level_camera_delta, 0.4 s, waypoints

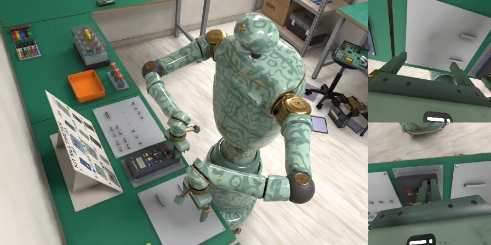R 50 1091 816, 0 100 0, 60 0 -80, 8. L 117 1026 549, 0 100 0, -48 0 88, 110. Base. Camera 1953, 6 73 68, 100 -8 0

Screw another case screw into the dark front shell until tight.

R502500495500590501492 L500500500500500500500 B500500500
